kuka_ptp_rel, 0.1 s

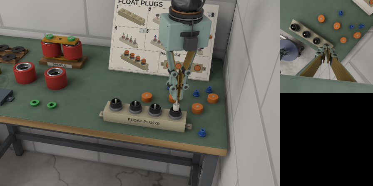R joints 40 45 87 0 48 -65, 697 -557 131, -1 0 -100, 42 -91 0, 4. Torso joints 163. Base. Camera -65 -571 661, 80 14 -58, 18 -98 2

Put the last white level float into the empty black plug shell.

PTP_REL {A1 0.00, A2 0.17, A3 0.03, A4 0.00, A5 -0.19, A6 0.00}
GRIP(0.0)
